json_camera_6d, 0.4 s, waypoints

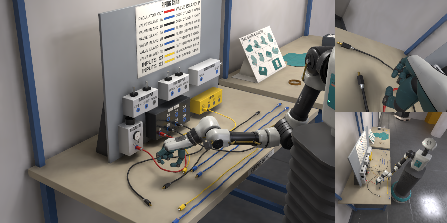R -5 209 1769, -35 86 37, -93 -27 -27, 12, tips 18 28 107, 17 67 108, 6 43 74, -10 40 66, -21 39 59. Base. Camera 963, -1 -92 -40
{"arm": {"position": [-0.005, 0.209, 1.769], "rotation": [0.130, 0.435, -0.891, -0.927, -0.266, -0.265], "gripper": 0.012, "thumb": [0.018, 0.028, 0.107], "index": [0.017, 0.067, 0.108], "middle": [0.006, 0.043, 0.074], "ring": [-0.010, 0.040, 0.066], "little": [-0.021, 0.039, 0.059]}, "base": [0.000, 0.000, 0.000]}

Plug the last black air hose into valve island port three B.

{"arm": {"position": [0.002, 0.229, 1.756], "rotation": [-0.252, 0.191, -0.949, -0.935, -0.303, 0.187], "gripper": 0.012, "thumb": [0.017, 0.028, 0.107], "index": [0.017, 0.066, 0.108], "middle": [0.006, 0.043, 0.074], "ring": [-0.010, 0.040, 0.066], "little": [-0.021, 0.039, 0.059]}, "base": [0.000, 0.000, 0.000]}
